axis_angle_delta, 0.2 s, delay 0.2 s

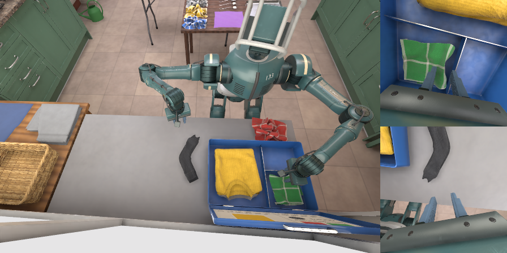R 301 -361 961, 0 0 -100, 33 -94 0, 36. L 525 171 852, 1 -1 -100, -100 -1 -1, 34. Base. Camera 718 -246 1725, -46 -7 -89, -6 100 -5

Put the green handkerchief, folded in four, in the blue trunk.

right position: 0.0 0.0 0.0
left position: 0.1 0.1 -0.5
base: 0.0 0.0 0.0
